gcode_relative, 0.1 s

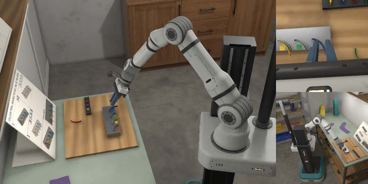R -160 -587 860, 21 -47 -86, -92 -40 0, 16. Base. Camera 1151 -166 1877, -80 -17 -57, -19 98 -4

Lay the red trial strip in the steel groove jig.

G91 G1 X13.4 Y-18.7 Z0.0 A-2.6 B-1.4 C2.5 S15.7
